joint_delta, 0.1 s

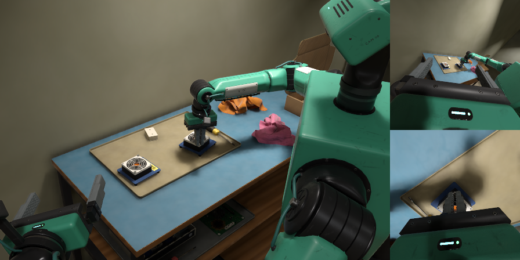R joints 40 68 -52 114 -109 89 -89, 481 -388 59, 0 0 -100, 77 64 -1, 7. L joints 23 39 25 113 -64 85 -13, 499 350 415, 35 -93 -7, -88 -35 33, 110. Torso joints 645. Base. Camera 163 742 853, 24 -81 -53, -95 -32 5

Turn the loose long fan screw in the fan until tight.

R486494521499496511767497 B500500500
